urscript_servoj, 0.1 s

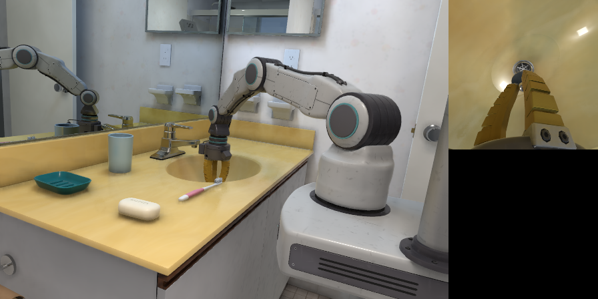R joints 38 71 58 51 -8, 498 -345 666, 0 0 -100, -50 -87 0, 16. Torso joints 374. Camera 71 683 1022, 36 -91 -20, -92 -38 9
servoj([0.6670, 1.2366, 1.0121, 0.8949, -0.1435])
rq_move(214)
set_torso([0.374])

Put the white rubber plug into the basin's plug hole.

servoj([0.6672, 1.2603, 0.9992, 0.8841, -0.1437])
rq_move(251)
